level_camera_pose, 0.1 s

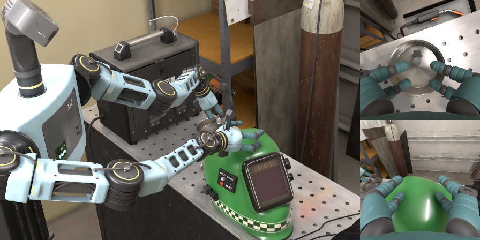R 141 916 1430, 66 30 69, 72 3 -69, 64, tips 19 -40 131, 19 40 131, -19 40 131, -19 -40 131. L 62 1112 1852, 35 93 10, 30 -1 -95, 32, tips 19 24 110, 19 -24 109, -19 -24 109, -19 24 109. Camera 1181, -4 51 86, 100 7 0
R535729607566530569572503431064t500500500i500500500m500500500r500500500 L515778713535593510530499405032t500500500i500500500m500500500r500500500

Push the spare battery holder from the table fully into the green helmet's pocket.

R535731608565531569572503431064m500492500r500500501 L514774699524597510547497412032r500499500
